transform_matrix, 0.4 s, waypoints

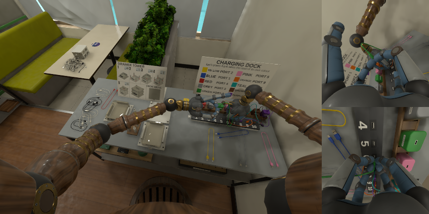R 608 -524 69, 2 2 -100, 54 -84 0, 10, tips 0 -18 179, 11 0 180, 0 11 179, -16 0 179. L 537 -343 280, -10 -100 0, -100 10 0, 0, tips 0 7 161, 116 0 177, 0 -9 162, -115 0 177. Base. Head 0 54. Camera 110 -4 887, 58 0 -81, 0 -100 0
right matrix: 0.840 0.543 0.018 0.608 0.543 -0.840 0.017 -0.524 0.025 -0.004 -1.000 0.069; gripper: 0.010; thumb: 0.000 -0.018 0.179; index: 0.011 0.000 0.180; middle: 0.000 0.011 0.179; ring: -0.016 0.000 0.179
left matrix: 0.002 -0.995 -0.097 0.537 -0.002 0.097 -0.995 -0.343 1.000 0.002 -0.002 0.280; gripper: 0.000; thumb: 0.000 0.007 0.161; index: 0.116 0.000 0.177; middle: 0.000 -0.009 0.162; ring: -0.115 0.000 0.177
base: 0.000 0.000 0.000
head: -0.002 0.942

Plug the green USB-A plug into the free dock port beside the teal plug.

right matrix: 0.840 0.542 0.018 0.608 0.542 -0.840 0.027 -0.521 0.030 -0.013 -0.999 0.070; gripper: 0.000; thumb: 0.000 -0.009 0.174; index: -0.007 -0.001 0.169; middle: 0.000 -0.005 0.170; ring: -0.001 0.000 0.170
left matrix: 0.001 -0.995 -0.097 0.537 -0.002 0.097 -0.995 -0.343 1.000 0.002 -0.002 0.281; thumb: 0.000 -0.004 0.152; middle: 0.000 0.008 0.148; ring: -0.116 0.000 0.176
head: -0.001 0.943
